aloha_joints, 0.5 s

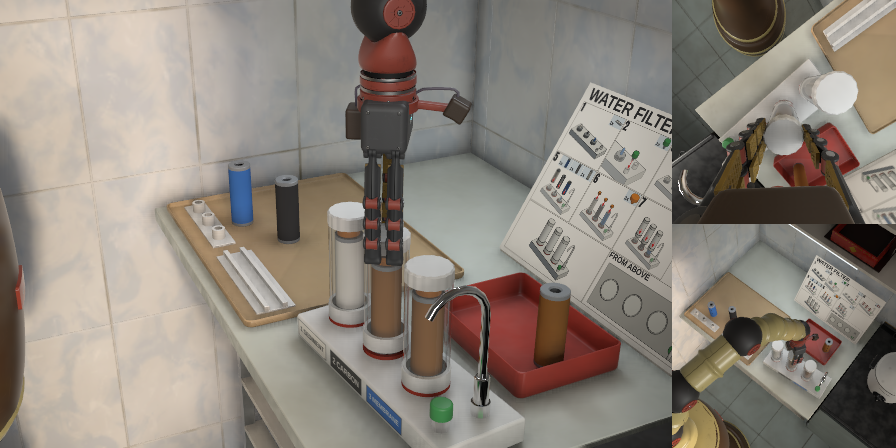R joints 2 29 39 79 0 33 -158, 631 -17 994, 0 0 -100, 40 92 0, 54. Torso joints 426. Base. Camera 329 -956 1471, 22 88 -42, 97 -25 -1
[0.029, 0.511, 0.673, 1.376, -0.005, 0.576, -2.753, 0.41, 0.426, 0.000, 0.000, 0.000]

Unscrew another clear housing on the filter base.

[0.030, 0.511, 0.673, 1.376, -0.005, 0.573, -2.591, 0.50, 0.426, 0.000, 0.000, 0.000]
